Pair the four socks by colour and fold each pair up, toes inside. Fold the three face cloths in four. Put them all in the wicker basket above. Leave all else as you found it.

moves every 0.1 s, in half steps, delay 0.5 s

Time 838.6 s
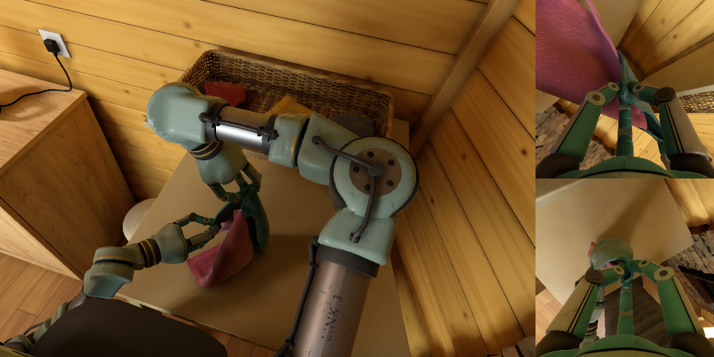C552 R499626346540591511533497406003t500499646i511510648m491508647e537568306 L480671347578529556451473583000t500512647i505498649m495498648e390696278

R524484495492488507500 L475442511492516527500e472412631
R524482493494486507500 L482440508492516527500e479402626
R528482494495484505500 L490440508492516527500e488396620
R530480494495484505500e530504484 L498438508493516525500
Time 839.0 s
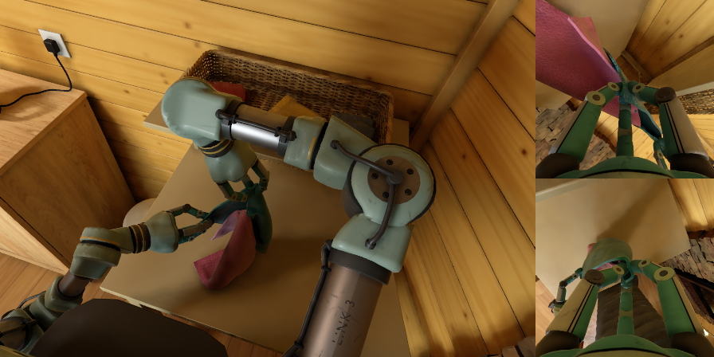C552 R502625345536593510540494409003t500499646i511510648m491508647e542570305 L475666348578540549460471587000t500512647i505498649m495498648e386691293

R534478495492484507500e529498482 L506434510493516525500
R536476495492484507500e529494478 L508430510493518525500
R538476494492484507500e530492476 L512426511492518527500
R538474494494482507500e529496478 L512426511492516527500
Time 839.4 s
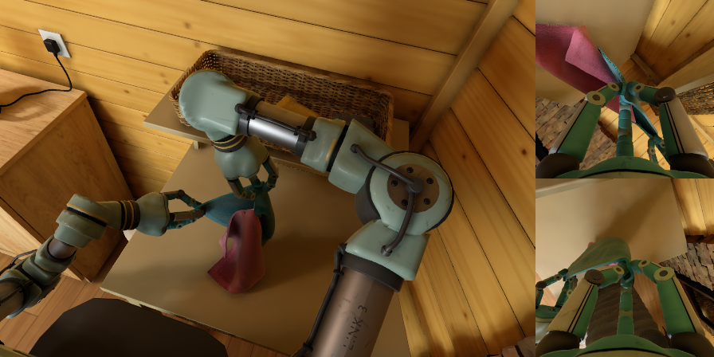C552 R506622345532594509547492412003t500499646i511510648m491508647e547571303 L471657350575553540473470591000t500512647i505498649m495498648e381677314

R540474496494482507500 L514426511493516525500
R540474496494482509500 L514428509493514523500
R542476497492482509500e527504481 L516432510493514521500
R542476495492482507500e525498479 L517436508493512521500
